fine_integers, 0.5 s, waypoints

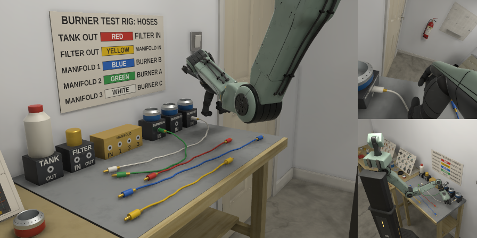R 268 -593 65, 12 -17 -98, -81 -58 0, 21, tips 22 28 129, 23 83 130, 8 54 84, -13 50 74. Base. Camera 304 675 383, 8 -96 -25, -100 -8 -2
26797,-59290,6453,26932,-13878,2826,2121,2154,2776,12881,2268,8264,13033,812,5350,8401,-1348,5000,7398,0,0,0

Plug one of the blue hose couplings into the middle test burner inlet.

14866,-49025,4659,21295,-20090,2872,2087,2206,2835,12843,2208,8378,13026,811,5248,8966,-1348,4800,7898,-2,-1,-3
